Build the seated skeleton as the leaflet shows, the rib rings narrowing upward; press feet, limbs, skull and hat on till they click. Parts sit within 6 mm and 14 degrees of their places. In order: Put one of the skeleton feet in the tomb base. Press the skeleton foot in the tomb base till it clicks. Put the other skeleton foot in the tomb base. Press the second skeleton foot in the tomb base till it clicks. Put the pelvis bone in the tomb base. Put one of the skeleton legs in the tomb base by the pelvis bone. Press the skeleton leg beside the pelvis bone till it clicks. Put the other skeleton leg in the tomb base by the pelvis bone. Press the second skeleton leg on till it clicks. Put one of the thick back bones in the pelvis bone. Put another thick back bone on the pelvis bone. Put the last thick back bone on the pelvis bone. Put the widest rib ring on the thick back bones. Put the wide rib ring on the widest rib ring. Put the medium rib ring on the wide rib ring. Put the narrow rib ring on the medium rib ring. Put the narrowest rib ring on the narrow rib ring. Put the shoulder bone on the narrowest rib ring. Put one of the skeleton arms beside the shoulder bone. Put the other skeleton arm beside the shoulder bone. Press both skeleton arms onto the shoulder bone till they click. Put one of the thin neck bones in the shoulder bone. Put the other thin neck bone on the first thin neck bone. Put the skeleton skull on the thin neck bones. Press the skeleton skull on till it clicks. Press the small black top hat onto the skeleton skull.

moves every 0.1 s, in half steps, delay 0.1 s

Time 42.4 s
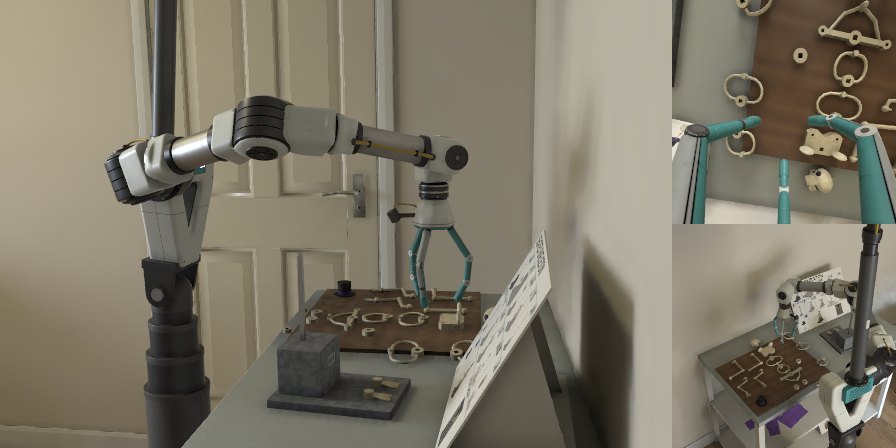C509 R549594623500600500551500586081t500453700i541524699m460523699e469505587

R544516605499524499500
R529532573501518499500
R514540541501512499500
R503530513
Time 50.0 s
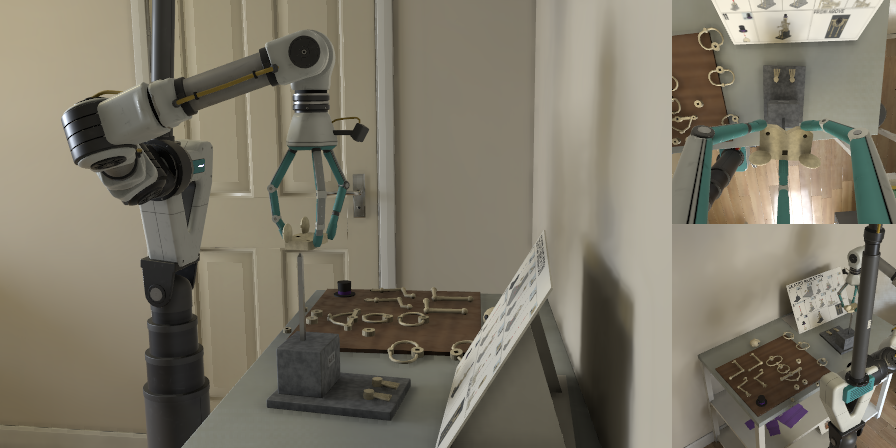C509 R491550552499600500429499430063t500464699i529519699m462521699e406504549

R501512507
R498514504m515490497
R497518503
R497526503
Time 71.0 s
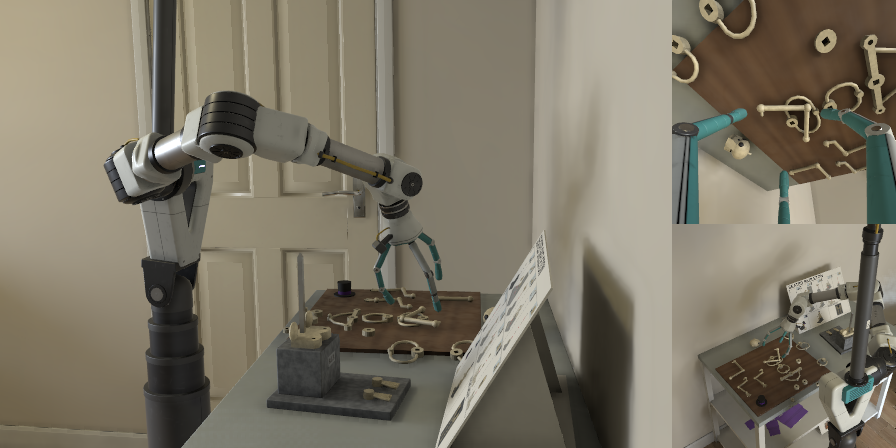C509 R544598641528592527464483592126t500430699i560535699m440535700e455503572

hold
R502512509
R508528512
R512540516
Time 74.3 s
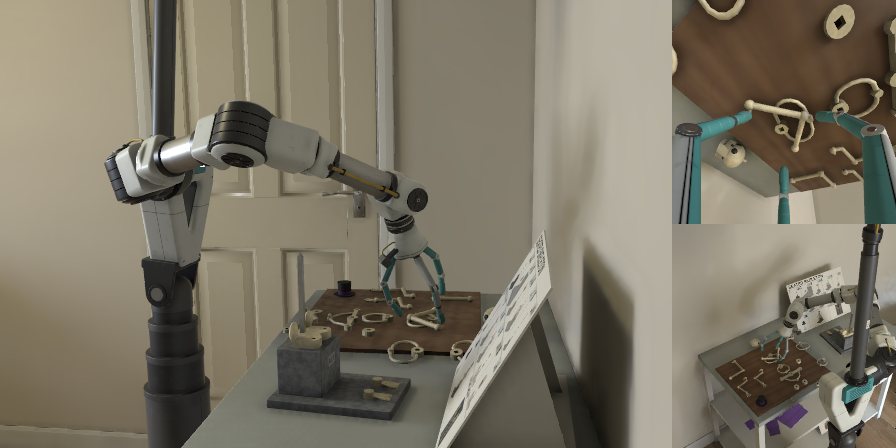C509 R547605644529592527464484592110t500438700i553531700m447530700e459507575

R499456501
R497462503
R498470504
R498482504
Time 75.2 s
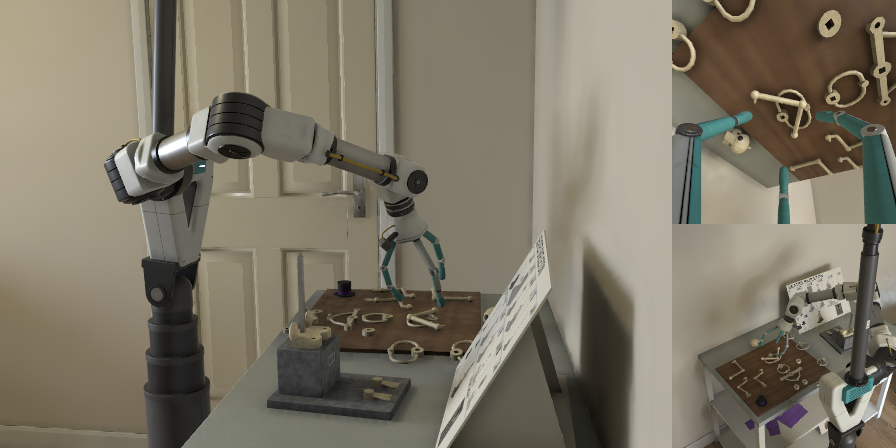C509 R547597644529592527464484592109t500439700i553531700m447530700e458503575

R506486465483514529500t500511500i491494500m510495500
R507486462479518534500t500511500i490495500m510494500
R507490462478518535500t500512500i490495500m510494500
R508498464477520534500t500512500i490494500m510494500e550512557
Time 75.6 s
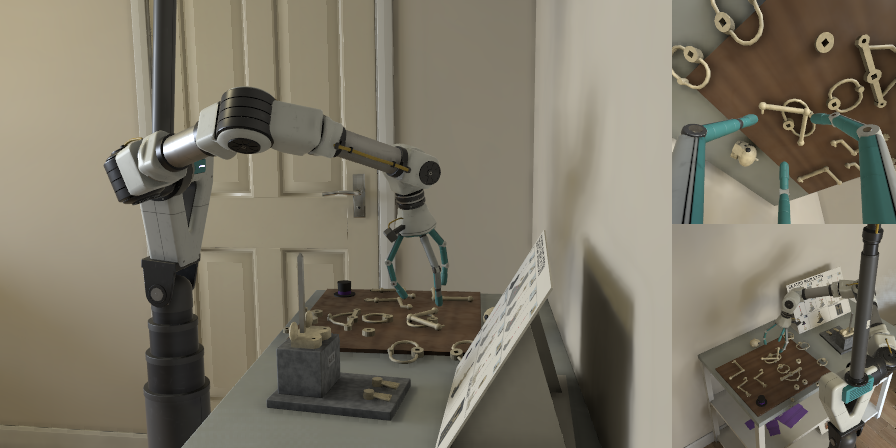C509 R548596638517597518473487595088t500450700i544525700m456526700e462501580

R504514475480516528500t500512500i490494500m510494500e546524550
R502524487484512522500t500512500i489494500m511494500e538532543
R500522497489508512500t500513500i489494500m511494500
R500510500t500513500i489494500m511494500
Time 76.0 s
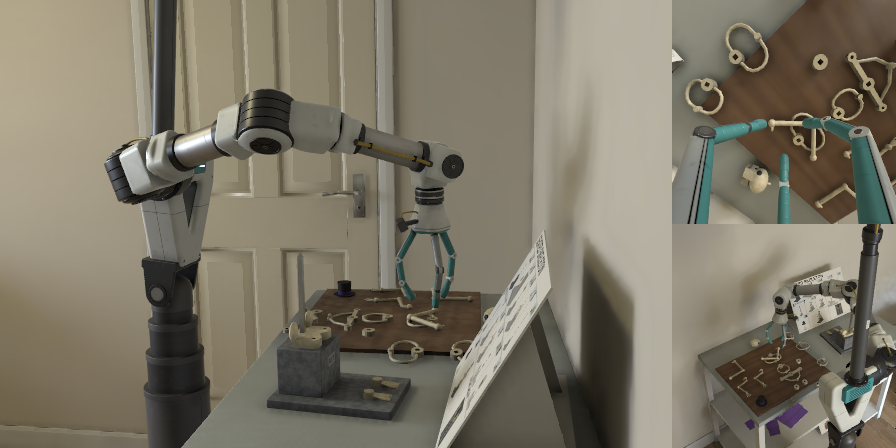C509 R548598632500600506485494599059t500465700i532518700m469518700e470503589

R499502501t500506500i490494500m509494500
Rt500505500i495497500m505497500
Rt500505499i496497499m504497499
Rt500512497i488493496m512493496
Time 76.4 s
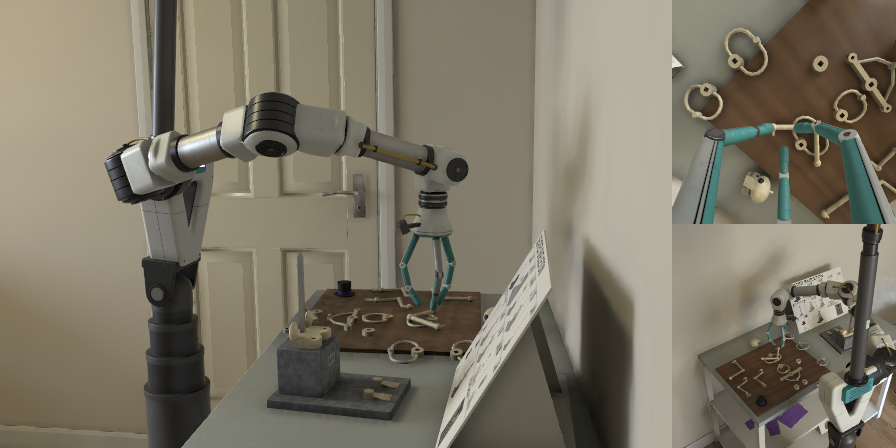C509 R548600632498600504487496599033t500477700i520512700m481511700e471504591

Rt500500499i499499500m501500500
Rt500496501
Rt500494502
hold
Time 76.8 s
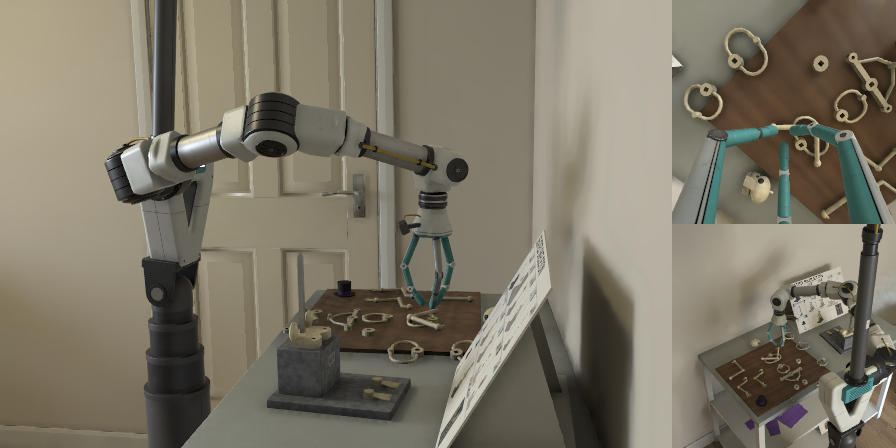C509 R548600632498600504486496599024t500481699i516509699m484509699e471504591

Rm499500500
R497500503
R497516503
R497532503
R497546503
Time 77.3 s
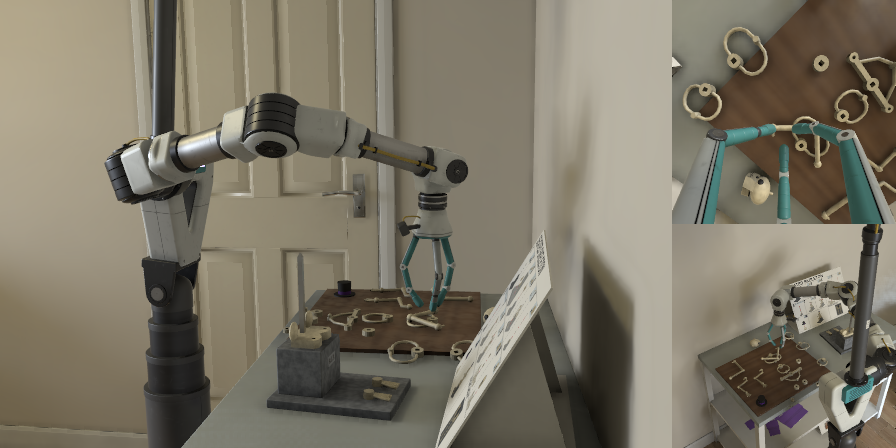C509 R547602632498600504486496599029t500479700i518510700m482510700e472505591

R497548503
R496544504
R496536504
R497522503
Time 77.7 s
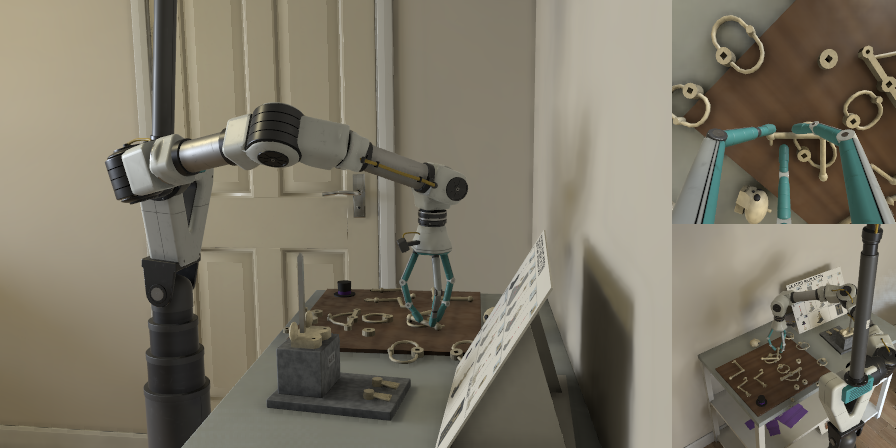C509 R547610632498600504487496599029t500479700i518510700m482510700e473508591

hold
Re503514497
hold
hold
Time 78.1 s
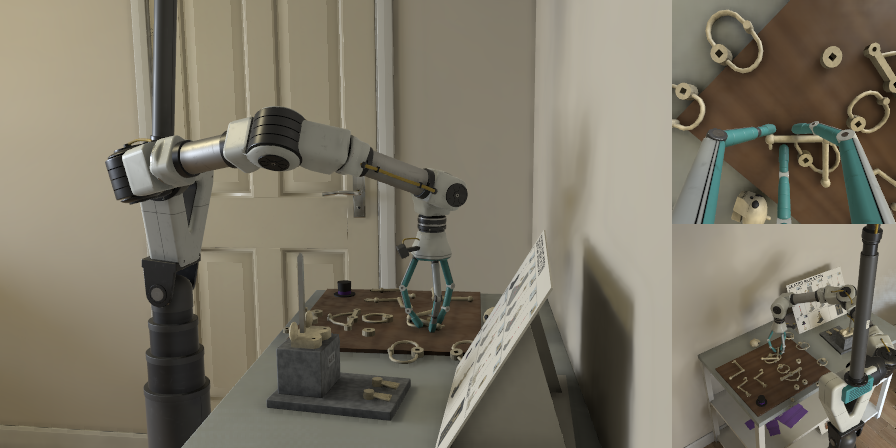C509 R547612632498600504486496599029t500479700i518510700m482510700e473510591

hold
R498496504
hold
hold
hold
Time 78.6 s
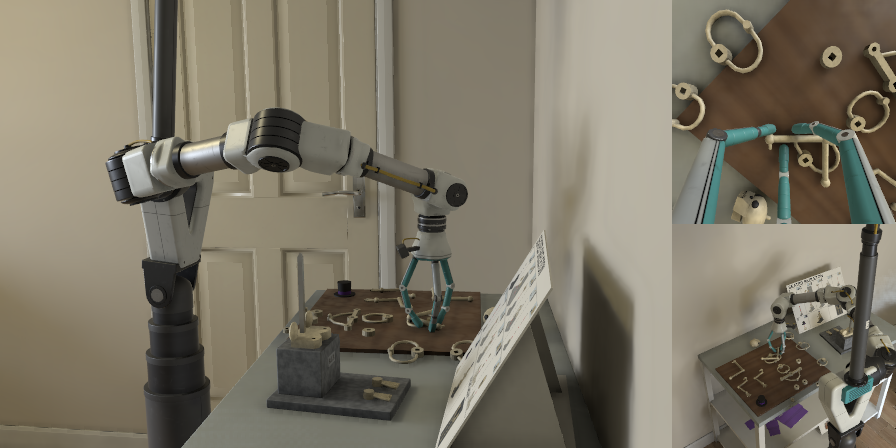C509 R547612632498600504486496599029t500479700i518510700m482510700e473511591

R498496504
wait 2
Rt500506500i495497500m505497500
hold
Rt500506500i495497500m505497500
Rt500506500i495497500m505497500
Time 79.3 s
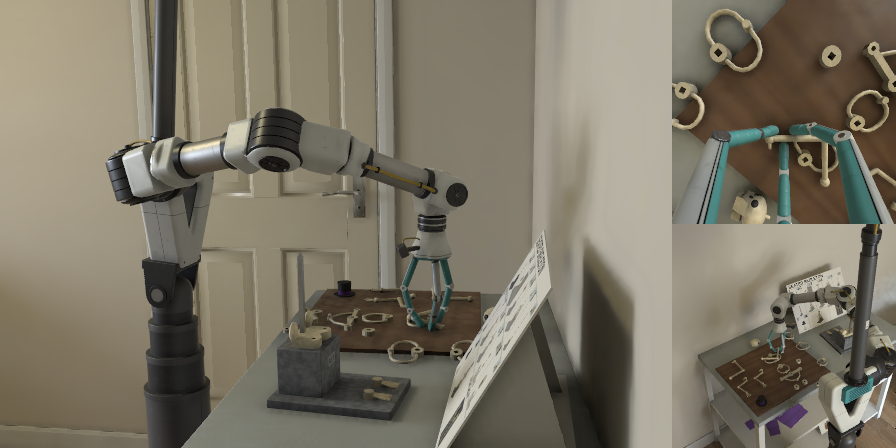C509 R547612632498600504486496599018t500484700i514508700m486508700e473511591

Rt500506500i495497500m505497500
Rt500501500i495497500m501500500
Ri494497499
Ri494497499
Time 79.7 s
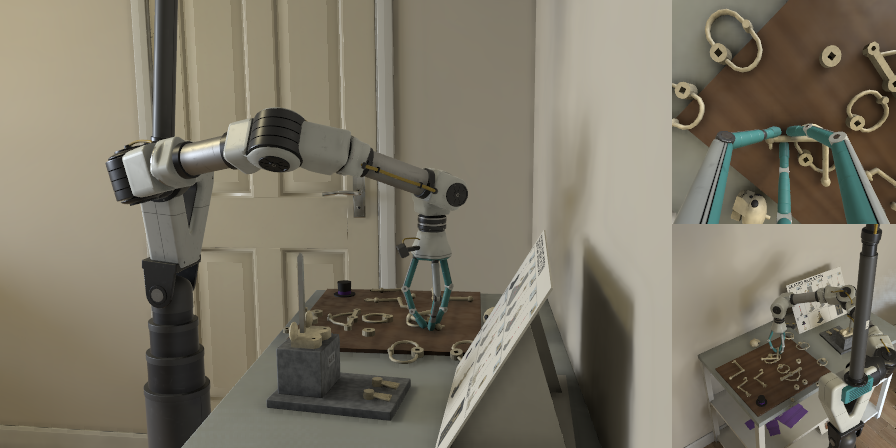C509 R547612632498600504486496599012t500488700i510505700m487508701e473511591

Ri494497499
Ri494498500
Rt500505498i494498497m508496497
Rt500509497i491496495m512494495
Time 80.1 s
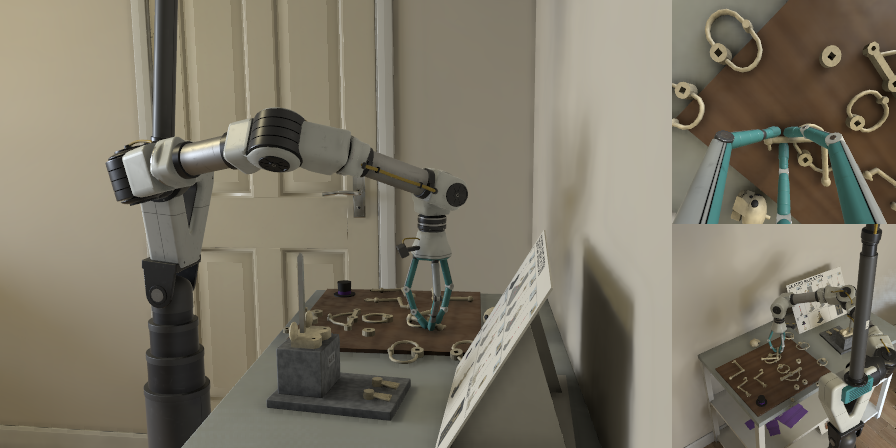C509 R547612632498600504486496599011t500488700i506502701m486508701e473511591

hold
Ri491497496m512494496
Rt500504499
Ri491498497
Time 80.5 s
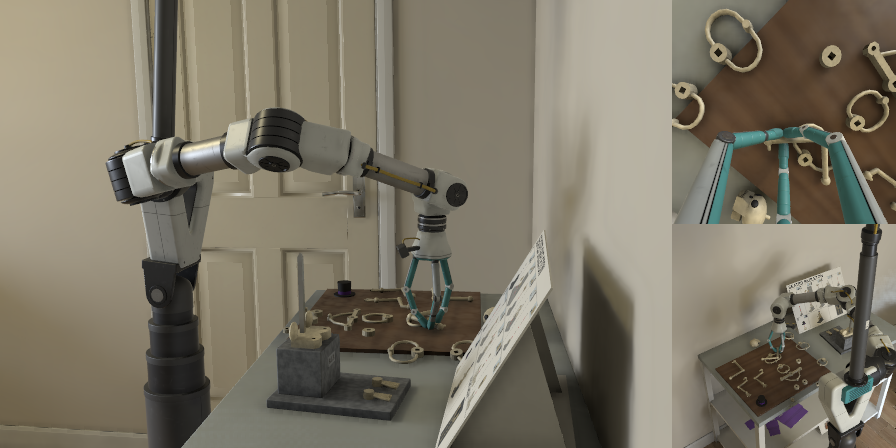C509 R547612632498600504486496599006t500492699i506501699m487507700e473511591

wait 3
R499494501
R499492501
R499490501
R498488504
R498482504
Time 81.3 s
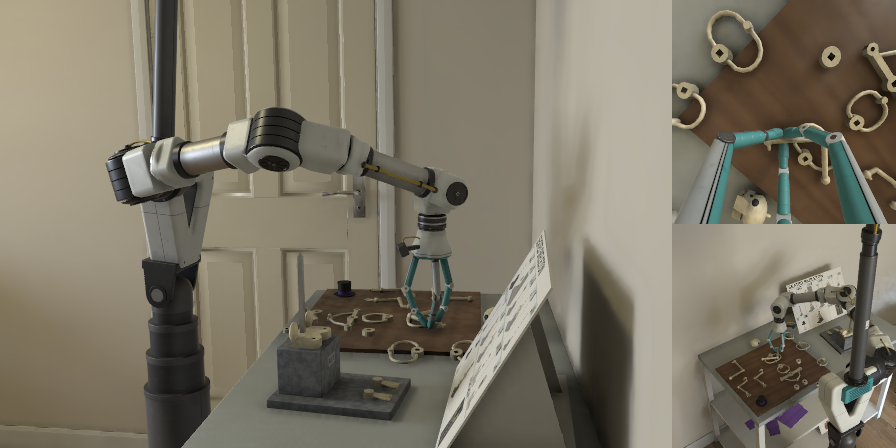C509 R547611632498600504486496599006t500492699i506501699m487507700e473510591

R498466504
R497452500500502500500i491499497
R495438483497516497500
R491436463498532494500
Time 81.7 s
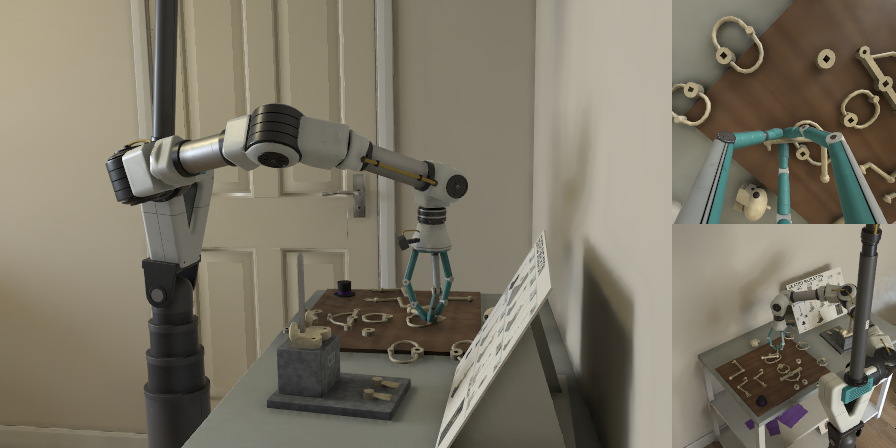C509 R547607632498600504487496599006t500492699i506501699m487507700e472508591

R484452434498548491500
R477476416498556489500
R478504415498556489500e450510435
R482524428499550490500
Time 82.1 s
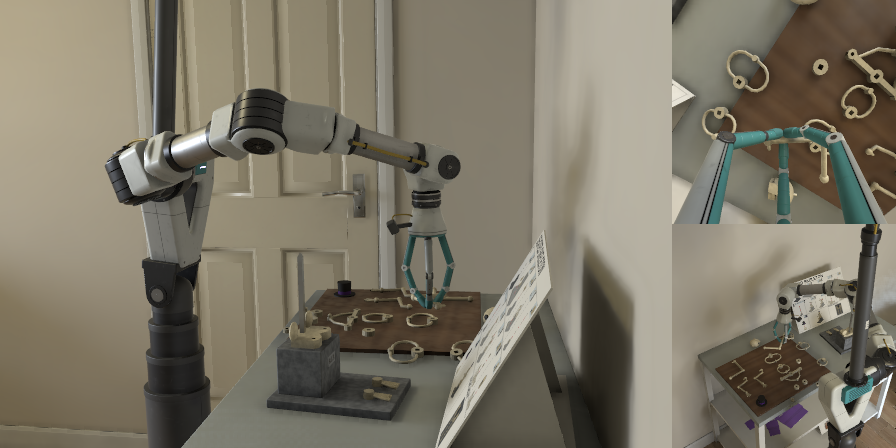C509 R546598623503600502511498599006t500492698i505501699m487507700e465502584

R489538457500536494500
R494540478499524496500
R496540496i491500498m512495496
R499536501
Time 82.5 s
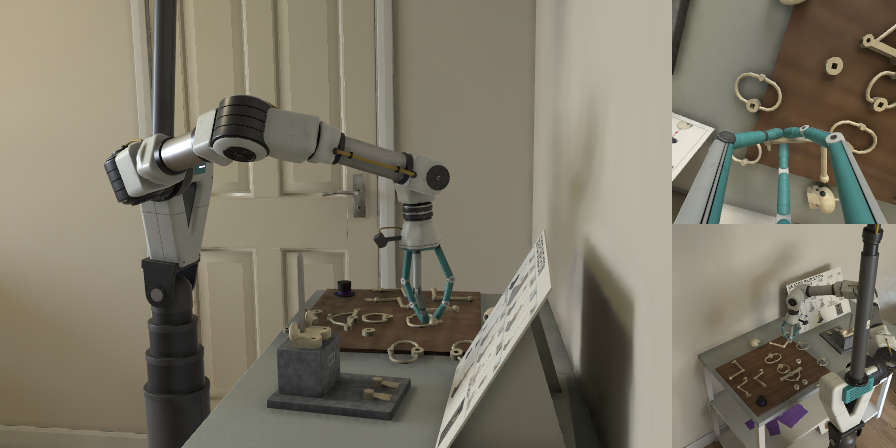C509 R544604613508600501534497594006t500492698i505501699m487507700e460505576

R498532504
R500528503
R499524501
R499518501
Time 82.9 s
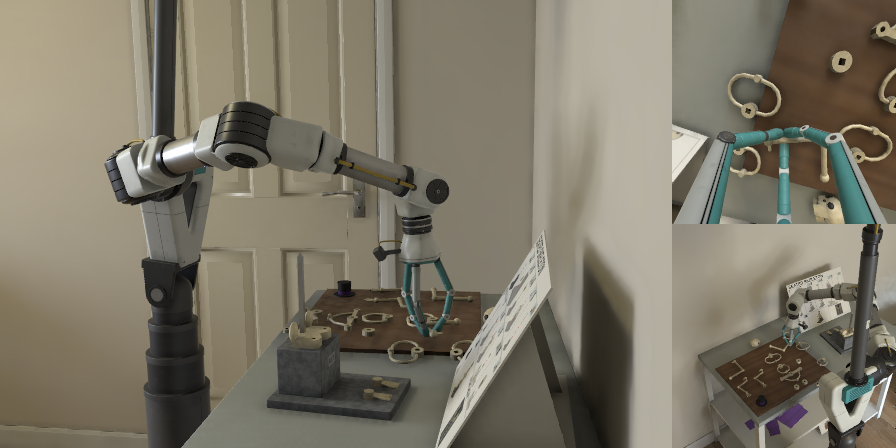C509 R544610612509600500536497593006t500492698i506502699m487507700e461508577

hold
hold
hold
hold
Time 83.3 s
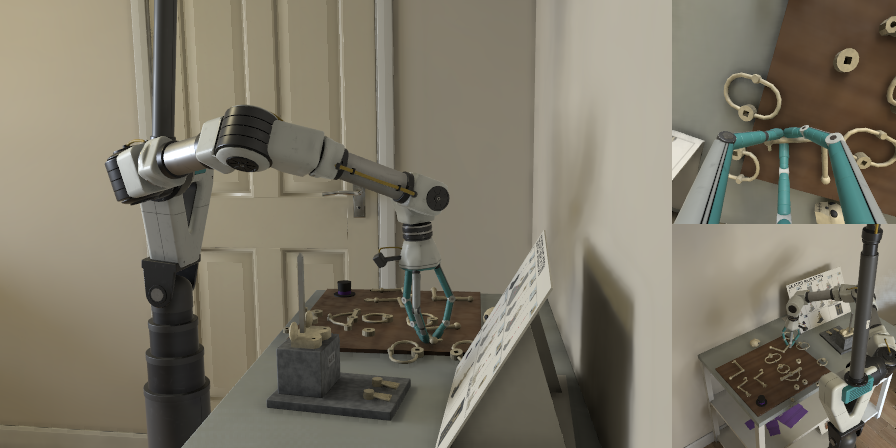C509 R544613612509600500536497593006t500492698i506502699m487508700e462509577

Rt500502499i495500498m506497498
Rt500500501i500500501m500500501
Rt500499500i501501500m499500500
Rt500498500i501501500m499501500
Rt500497499i502501499m499501499
Rt500497500i503502500m498501500
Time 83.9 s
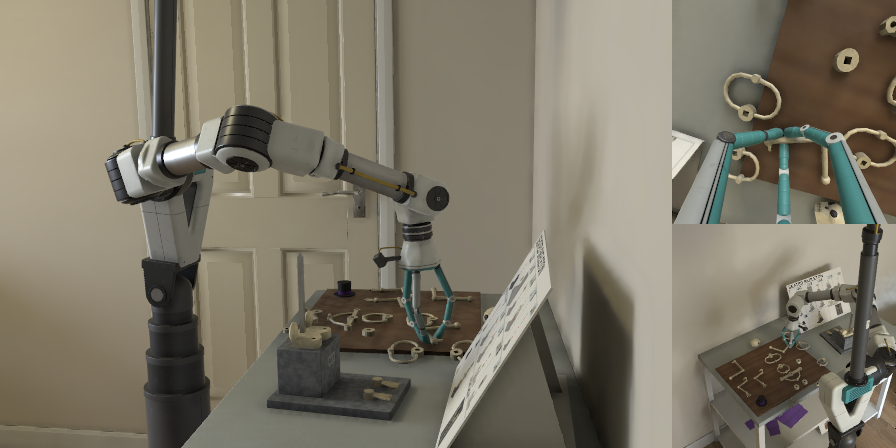C509 R544613612509600500536497593009t500491699i507502700m485509700e462509577

Rt500493500i509506500m495503499
Rt500493501i508506500m496502499
Rm499500500
Rm502499500
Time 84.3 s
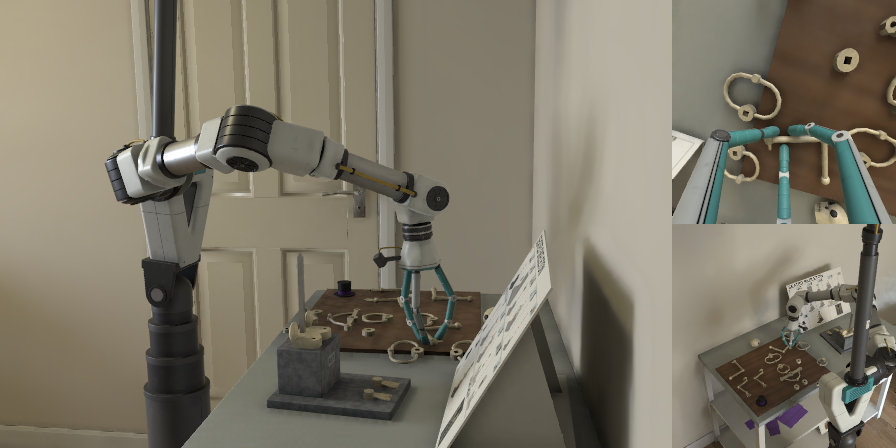C509 R544613612509600500536497593023t500484699i514507699m481511699e462509577

Rt500499500
Rm502499500
hold
R497496503
R497492503
R497486503
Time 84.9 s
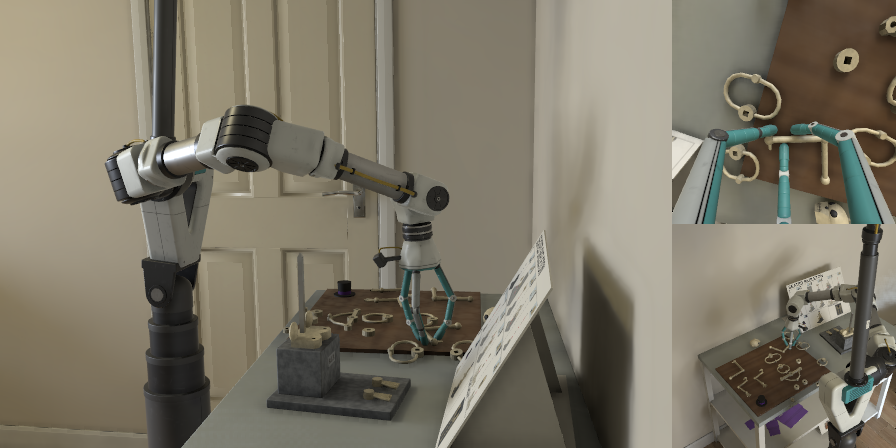C509 R544613612509600500536497593024t500481699i516509699m484510700e461509577

R497474503
R496462501
R494450502
R494446502
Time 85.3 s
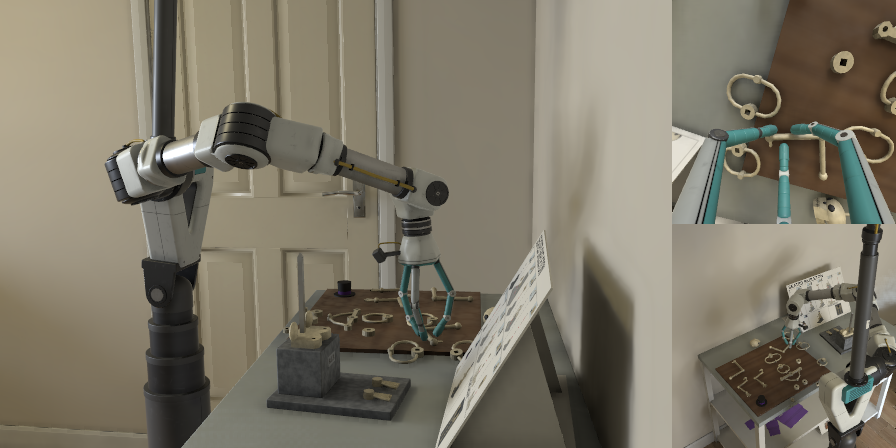C509 R543610612509600500536497593024t500481699i516509699m484509700e461507576

R494452502
R496464501
R497478503
hold
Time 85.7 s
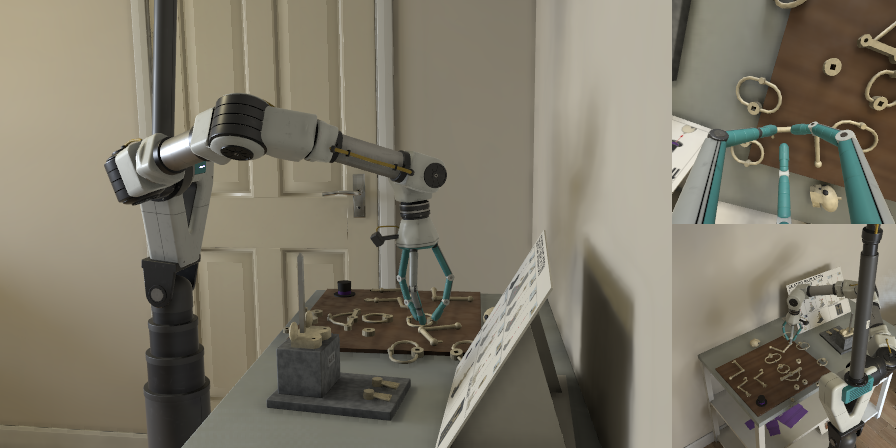C509 R543602612509600500536497593024t500481699i516509699m484509700e459504576

hold
hold
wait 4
R506494522507506499500t500494500i505503500m495503500
R513494545516512500500t500488500i510506500m490506500
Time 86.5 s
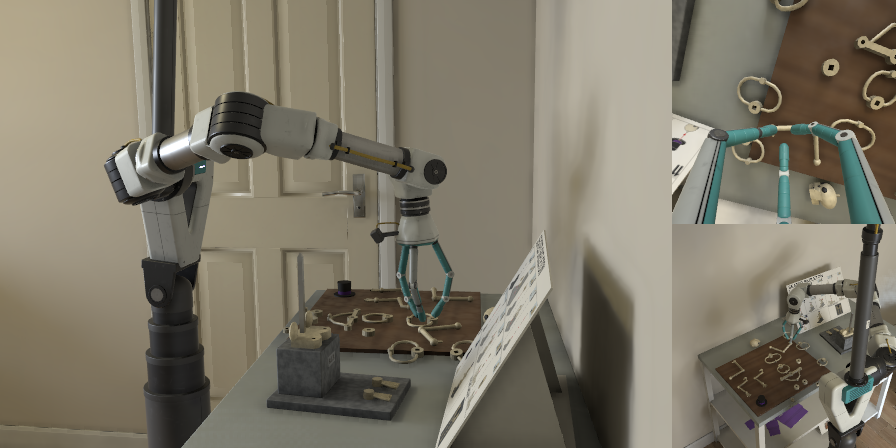C509 R543601612509600500536497593024t500481699i516509699m484509700e459503576

R524492572528522499500t500484500i514508500m486508500
R531494590534528499500t500483500i515509500m485509500e521528511
R535492597541532501500t500483500i515509500m485509500
R535492597542534503500t500483500i515509500m485509500
